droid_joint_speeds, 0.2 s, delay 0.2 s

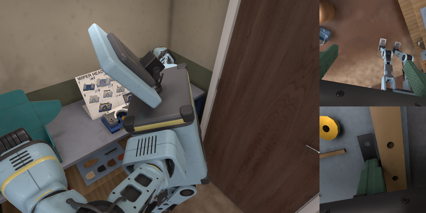R joints 104 98 -128 37 125 -67 -110, 97 -862 885, 0 0 -100, 66 -75 0, 0. L joints -4 123 39 114 123 -88 41, 384 342 1184, 0 0 -100, 0 -100 0, 110. Torso joints 471. Base. Camera 31 620 1770, 1 -77 -64, -100 -4 3

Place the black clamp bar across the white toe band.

[-0.06, 0.11, 0.17, 0.18, -0.15, 0.02, 0.09, 1.00, -0.01, 0.02, 0.01, -0.01, 0.01, 0.01, 0.00, 0.00, 0.000, 0.000, 0.000, 0.00]
